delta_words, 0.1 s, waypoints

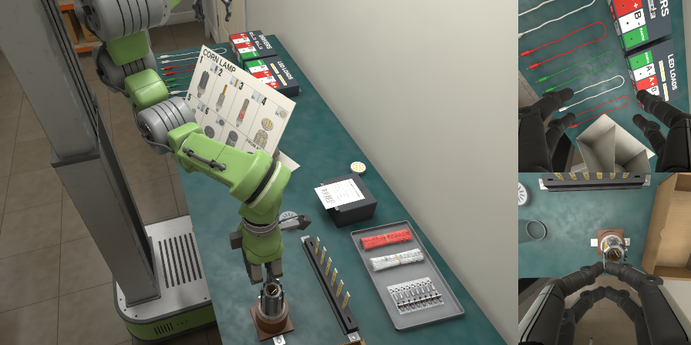R -3 673 389, 0 100 0, 31 0 -95, 0, tips 18 -6 146, 18 6 146, -18 5 145, -18 -5 145. L -166 617 1378, 9 99 -4, 99 -10 -8, 80, tips 18 48 147, 18 -48 147, -18 -48 147, -18 48 147. Base. Camera 1656, -1 72 69, 100 1 0

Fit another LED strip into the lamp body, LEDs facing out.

R down 30 ccw 1t500508496i500488494m500488494r500511494 L near 1 tipaway 0 open 1t500500500i500499500m500499500r500501500 B500500500
